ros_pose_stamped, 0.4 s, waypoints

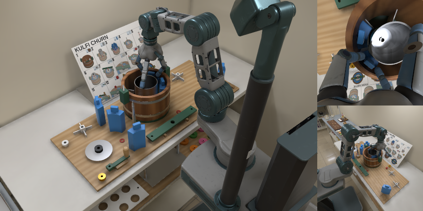R 596 2 161, 0 0 -100, 80 59 0, 45, tips 0 -32 157, 124 0 138, 0 32 157, -124 0 138. Base. Camera -372 686 1039, 59 -44 -68, -60 -80 0
pose: {position: {x: 0.5962, y: 0.0019, z: 0.1613}, orientation: {x: -0.451, y: -0.893, z: 0.002, w: 0.002}}
gripper: {position: 0.0450}
thumb: {thumb_x: 0.0000, thumb_y: -0.0323, thumb_z: 0.1572}
index: {index_x: 0.1241, index_y: 0.0000, index_z: 0.1380}
middle: {middle_x: 0.0000, middle_y: 0.0316, middle_z: 0.1570}
ring: {ring_x: -0.1237, ring_y: 0.0000, ring_z: 0.1384}
base: {forward: 0.0000, left: 0.0000, turn_left: 0.000}

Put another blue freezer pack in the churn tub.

pose: {position: {x: 0.5900, y: -0.0128, z: 0.1963}, orientation: {x: -0.495, y: -0.869, z: 0.002, w: 0.002}}
gripper: {position: 0.0467}
thumb: {thumb_x: 0.0000, thumb_y: -0.0324, thumb_z: 0.1575}
index: {index_x: 0.1243, index_y: 0.0000, index_z: 0.1377}
middle: {middle_x: 0.0000, middle_y: 0.0325, middle_z: 0.1570}
ring: {ring_x: -0.1240, ring_y: 0.0000, ring_z: 0.1380}
base: {forward: 0.0001, left: 0.0000, turn_left: 0.000}
